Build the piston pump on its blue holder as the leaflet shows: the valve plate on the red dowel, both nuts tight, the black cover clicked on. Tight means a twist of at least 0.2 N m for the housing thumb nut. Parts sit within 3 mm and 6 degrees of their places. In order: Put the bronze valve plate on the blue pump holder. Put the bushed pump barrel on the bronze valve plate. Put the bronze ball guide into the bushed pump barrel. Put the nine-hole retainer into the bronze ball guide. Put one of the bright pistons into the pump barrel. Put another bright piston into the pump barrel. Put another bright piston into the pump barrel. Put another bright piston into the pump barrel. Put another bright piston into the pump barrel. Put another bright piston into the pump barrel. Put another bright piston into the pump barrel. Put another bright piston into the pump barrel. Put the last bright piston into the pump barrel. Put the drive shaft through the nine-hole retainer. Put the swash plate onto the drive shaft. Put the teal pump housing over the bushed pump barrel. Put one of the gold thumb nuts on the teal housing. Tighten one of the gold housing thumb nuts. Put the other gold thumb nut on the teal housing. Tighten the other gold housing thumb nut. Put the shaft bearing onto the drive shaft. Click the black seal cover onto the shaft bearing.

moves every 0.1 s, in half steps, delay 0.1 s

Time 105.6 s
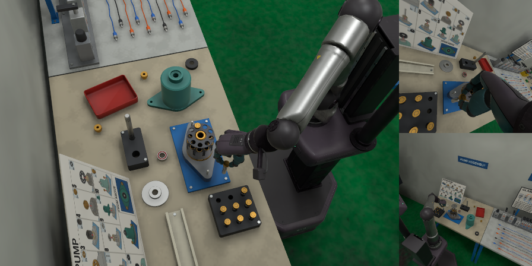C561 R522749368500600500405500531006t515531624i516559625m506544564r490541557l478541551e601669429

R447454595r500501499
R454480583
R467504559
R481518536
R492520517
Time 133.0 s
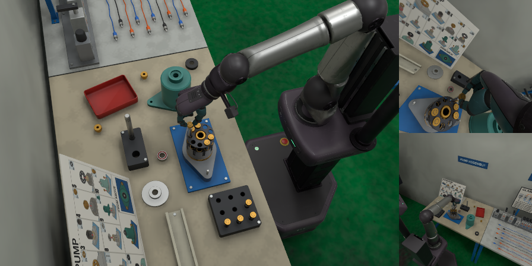C561 R497743393501600500402501482005t515533624i516561625m507545563r490543556l478542551e604669431

R504510502499500506500
R504516502
R502522502
R500532502
R500544502
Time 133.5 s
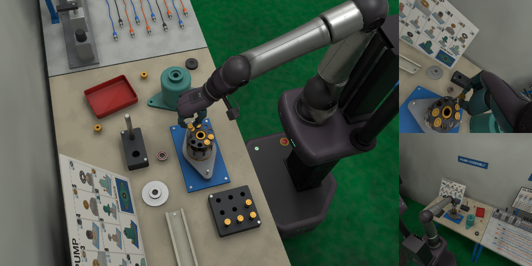C561 R498746393498600499402498482005t516533624i516561625m507545563r490543556l478542551e604669432

R500550502
R502554502
R502546502
R502536502
R500522502
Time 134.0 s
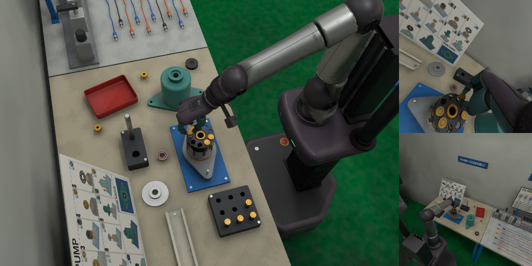C561 R497756393498600499402498482005t516533624i516561625m507545563r490543556l478542551e601669430

hold
hold
hold
R502498502
hold
Rt501505499i501495499
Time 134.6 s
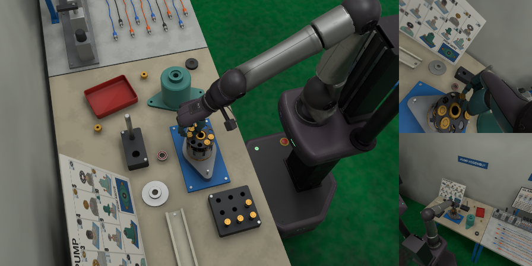C561 R497759393498600499402498482005t516533624i516561625m507545563r490543556l478542551e600669430

R500500502t500499500i500499500
Rt500498500i500502500
Rt500496500i500504500
Rt500496500i500504500
R502500502
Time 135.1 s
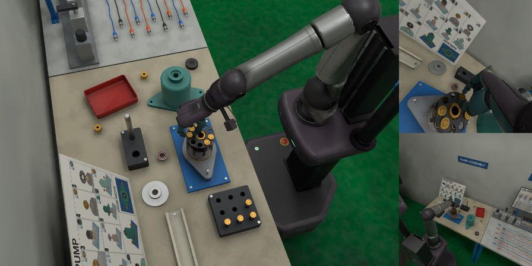C561 R497759393498600499402498482008t516531624i516563626m507545563r490543556l478542551e600669430

Rt500496500
Rt500496500
R502498502t500495501
R502486502t500495501
R506472499t500494501
R517460486500498500500t500498501m500500502r500499501l500499501
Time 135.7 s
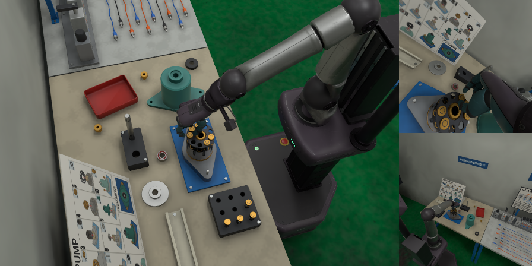C561 R497759393498600499402498482013t516527624i516566626m507545563r490543556l478542551e600669430

R533458469500496500500t499501500i499501500m500499506r500499502l500500503
R557472442500492500500r500498506l500499504
R577486422500488500500m499500506r500499504l501497504
R590506409500486498500r500498506l501498505
R593516405500486498500m500501503r500499505
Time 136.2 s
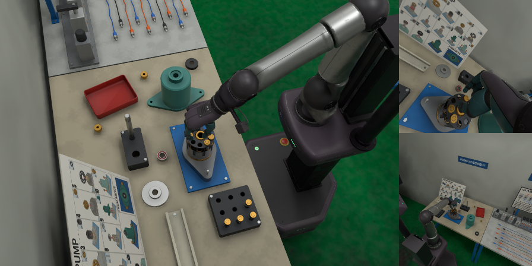C561 R505752385498600499402498478014t515526624i515567626m507544569r490541560l478540555e606669432

R593526405500486498500m500500502
R593532405500484498500m500500502r500500502l500500502
R594540407500484498500m500500502
R592546409500484498500m500500502
R588554413500484498500
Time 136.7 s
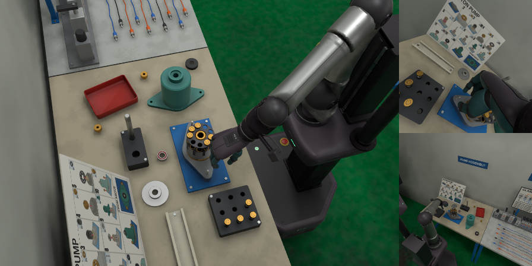C561 R524757365499600500405499468014t515526624i515567626m506544573r490540566l478539560e607669433

R583558418500486498500
R570560429500488500500
R555558445500492500500
R537548464
R522536482
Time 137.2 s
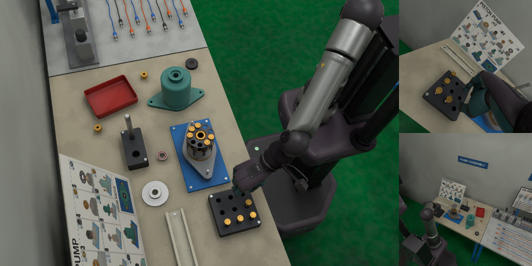C561 R540769349499600500408500460014t515526624i515567626m506544574r490540566l478539560e600669428

R510522495
R504510500
hold
hold
hold
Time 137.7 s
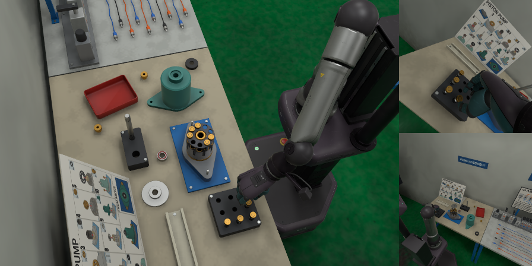C561 R542774346500600500409500459014t515526624i515567626m506544574r490540566l478539560e597669424

hold
hold
hold
hold
hold
R498498504
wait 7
R502508502500498500500
R504518502
R504524502500498498500
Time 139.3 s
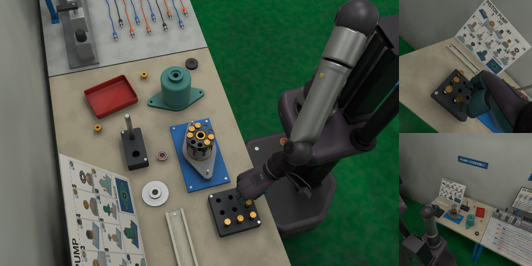C561 R542775346500600500409500459014t515526624i515567626m506544574r490540566l478539560e597669424

R502524502t500505500i500494500
R500516502
R500510502t500505500i500493500
Rt500504500i501493500
Rt500501500i500497499
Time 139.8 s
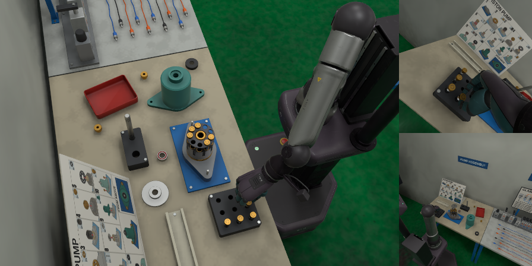C561 R542779346501600500409500458007t515531624i515561626m506544574r490540566l478539560e595670422

Rt500505498i501493497m500500499r500500499l501500499
Rt501510497i502490496m500500497r500500497l501500497
Rt501513496i502489496
Rm500500497r500500497l501500497
R500490504m500500497r500500497l501500497
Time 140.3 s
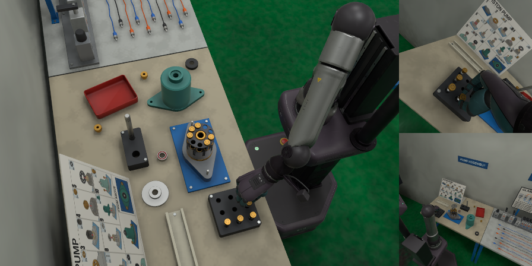C561 R542779346501600500409500458006t515531624i516559625m506544572r490540563l479539557e594670422

R500476502m500500497
R500452502m500500497r500500497l500500498
R500428502t502511497m500500497l500500498
R499404508m500500497r500501497l500500498
R494386517
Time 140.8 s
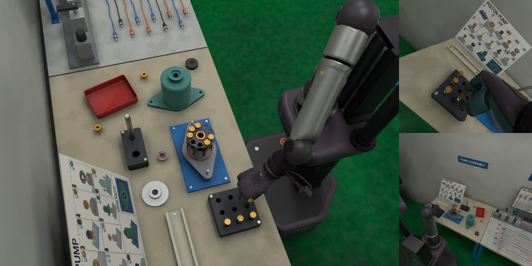C561 R542771346500600500409500458006t515531624i516559625m507544567r491540559l479539553e598669425

R485376532m500500497l500501499
R475376549r499501499l500501499
R464386568
R454400585500498500500
R447418597m500501499r500501499l500501499
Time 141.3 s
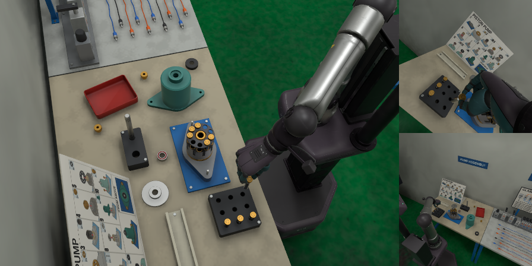C561 R538747355500600500409500458006t515531624i516559625m507544564r490541557l479540552e611669436

R440434608
R437452617
R433468621500498500500
R431484623
R431502621
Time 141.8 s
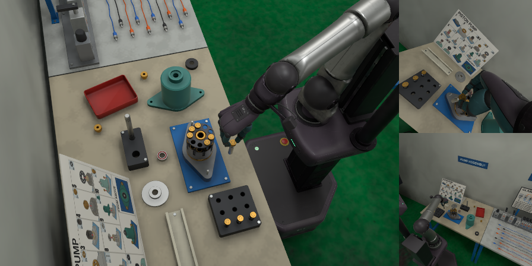C561 R525736377501600500410500457006t515531624i516559625m507545563r490542556l478541551e620671442

R438518610
R449534593
R464540566
R480540538
R492530517
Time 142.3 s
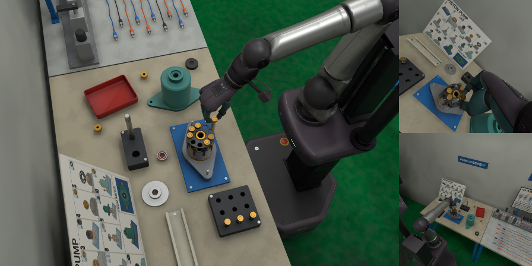C561 R514741396501600499410500457006t515531624i516559625m507545563r490542556l478541551e619670441

hold
R500506504
hold
hold
hold
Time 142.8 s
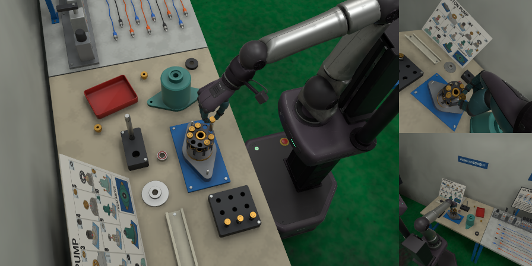C561 R513744398500600500410500457006t515531624i516559625m507545563r490542556l478541551e618670440

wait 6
R500506500
R498512498
R498520498
R498526498
R500536500
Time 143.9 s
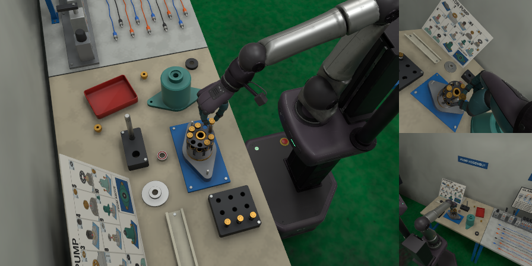C561 R513746397500600500410500457006t515531624i516559625m507545563r490542556l478541551e617670439

R500544502
R500548502
R500548502
R500542502
R502532502
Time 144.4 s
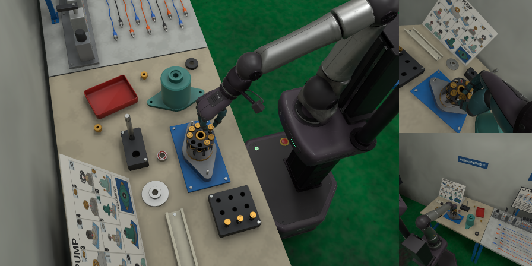C561 R513755397501600500410500457006t515531624i516559625m507545563r490542556l478541551e614669438

R500520502
hold
hold
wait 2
R502500502t501506499i501495499
R502502502t500499500i500499500
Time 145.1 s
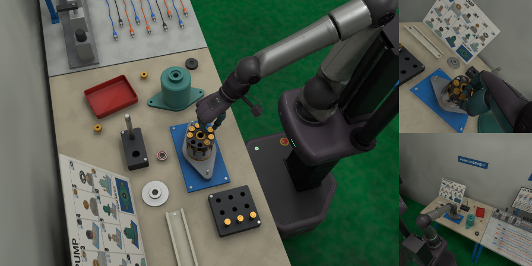C561 R513759397501600500410500457006t515531624i516559625m507545563r490542556l478541551e612669437

Rt500498500i500502500
R500500500t500496500i500504500
Rt500496500
Rt500498500i499505500m500500501r500500501l500500501
Ri499505500
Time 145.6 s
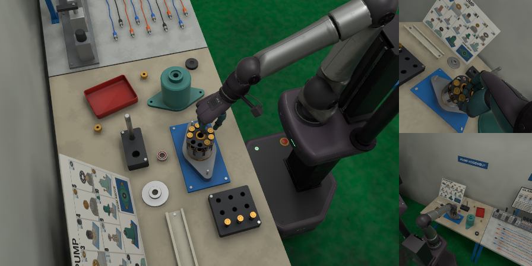C561 R513759397500600500410500457012t515527624i516562625m507545563r490542556l478541551e612669437

Ri499506500
R500492502i499506500
R500478502
R503466490500498500500m500499502r500499502l500499501
R509458467500496500500i500499500m500499505r500500503l501498503
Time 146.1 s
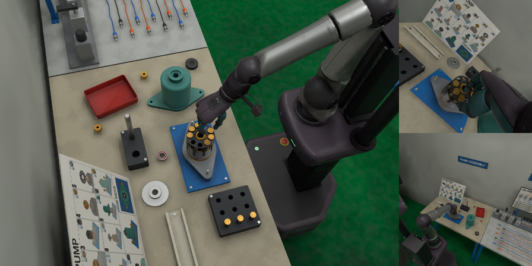C561 R513758397500600500410500457015t515527624i515568625m507545564r490542557l478541552e613669437

R514466434500492500500m500500506r500499503l500499502
R519480404500488500500m500500504l501498503
R525498381500486500500r500500502l501499504
R528512369500482500500m499500502r500500502l501500504
R527522367498482502500r500500502
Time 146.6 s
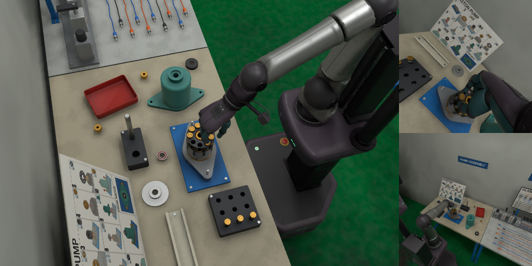C561 R515752383500600500412500452015t515527624i515568625m507544570r490541561l479538556e612669437

R527530367498480502500m500500502r500500502
R527538367498480500500m500500502r500500502l500500501
R528542369500480500500m500500502r500500502
R528550373500480500500m500500502r500500502
R526554377498482500500
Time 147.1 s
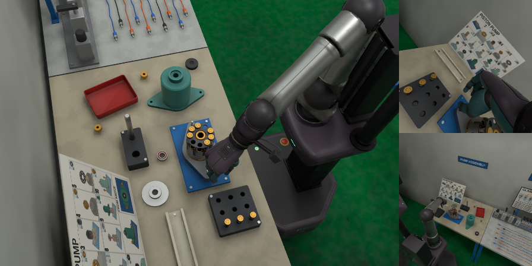C561 R521759356500600500420500440015t515527624i515568625m506544573r490541564l479539559e600669428

R524558391498484500500r500499501
R521560410498488500500m500500501
R516554436498492502500
R510544461
R506528483
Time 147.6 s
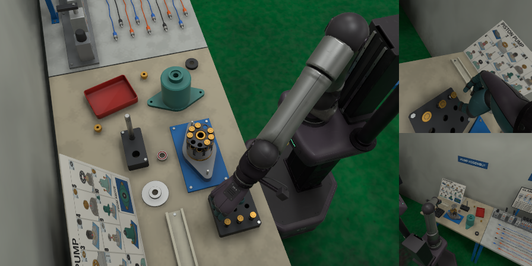C561 R525770334500600500427500432014t515527624i515568625m506544574r490540566l479539559e589672414

R504514496
hold
R500500502
hold
hold
hold
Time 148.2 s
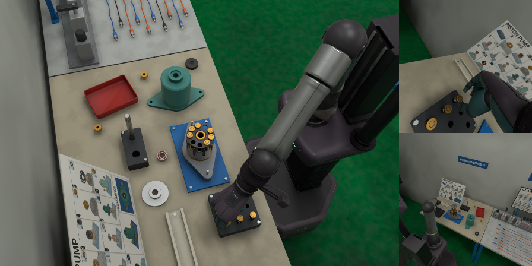C561 R525774331499600500427499432014t515527624i515568625m506544574r490540566l479539559e588673411

hold
R502508502
R502516504500500498500
R502522504
R502520504t500505500i500497500
R502514502
R502508502i500496500
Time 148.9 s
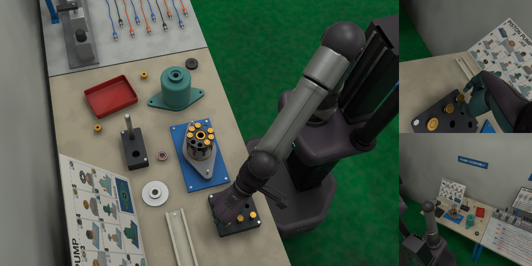C561 R526777331500600500427500432013t515528624i515567625m506544574r490540566l479539559e587673409

Rt500504500i500496500
Rt500504500
Rt499499500i500496500
Rt500501500i500499500
Rt501506498i501495498m500500499r500500499l500500499
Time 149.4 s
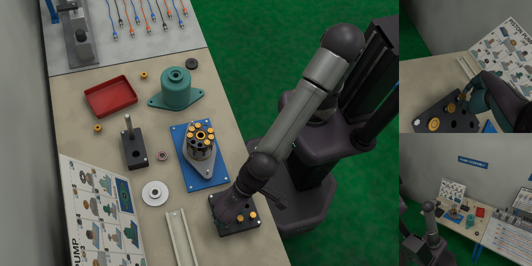C561 R526779331500600500427500432006t515532625i515563625m506544574r490540566l479539559e587674409

Rt501512496i501492497m500500497r500500497l501500497
R500492502t501512496i501491497
R500478502m500500497r500500497l501501497
R500458502i502490497m500500497r500500497l500500498
R502440504m500500497r500500497l500500498
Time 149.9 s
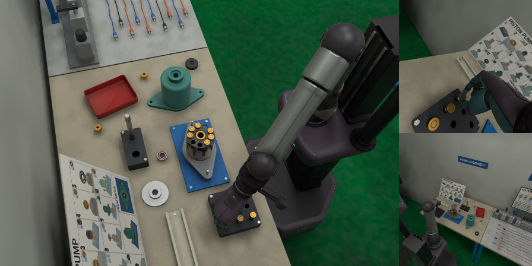C561 R526778331500600500427500432004t515534624i515562625m507544571r490540563l479539556e587674409

R497432514m500500497r500500497l500500498
R489428533
R475428557i501490497m500500497r500501497l500501498
R465426580
R459428596500498500500t501509497m500500497l500501498
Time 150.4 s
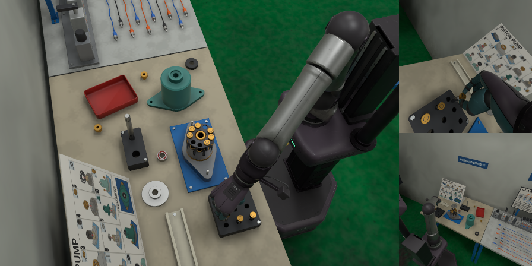C561 R524765335500600500427500432004t515534624i516562625m507544567r490540559l479540553e591671417

R454430607m500500497r499501499
R454432609
R452434611
R451438613m500501499r500502499l500501499
R449442615
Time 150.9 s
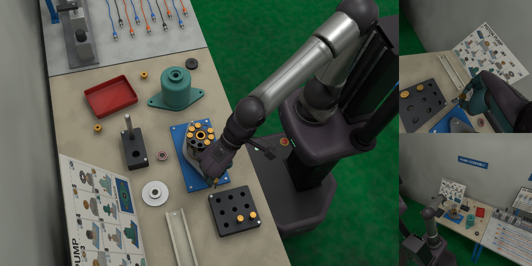C561 R515751356500600500427500431005t515534624i516562625m507544563r490541557l478541551e598669428

R449448615
R451454615
R454468609
R461488596
R471506571
